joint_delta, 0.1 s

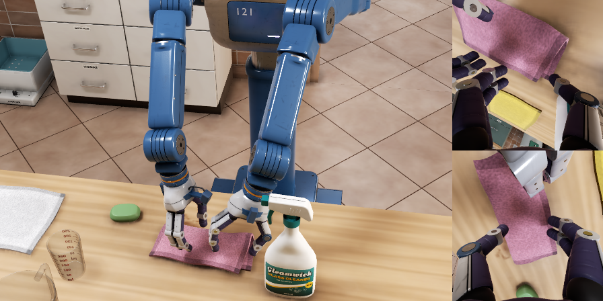R joints 115 -12 65 23 -42 13, 681 -74 50, 13 20 -97, 95 -31 6, 64, tips 0 -41 145, 12 40 147, -12 40 147. L joints 112 -14 58 31 -40 -85, 709 25 56, 20 -30 -93, -18 92 -34, 68, tips 0 45 146, 12 -41 147, -12 -40 147. Torso joints 777. Camera 1586 227 1113, -73 -17 -66, -19 98 -5

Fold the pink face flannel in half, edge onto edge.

R499501497498496497502t500499500i500501500m500501500 L502499507500502506499t500499500i500500500m500500500
